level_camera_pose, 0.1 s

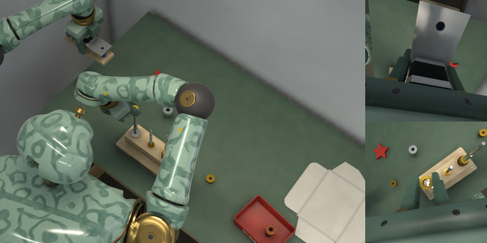R -81 1362 832, 48 84 25, 47 -1 -88, 21. L -226 1343 1042, 0 100 0, 60 0 80, 48. Base. Camera 1578, 4 86 50, 100 -4 0
R480841458548584525547499412021 L443836510500600500560500580048 B500500500

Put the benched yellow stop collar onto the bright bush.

R480847458548584525547499412000 L443835510500600500560500580038
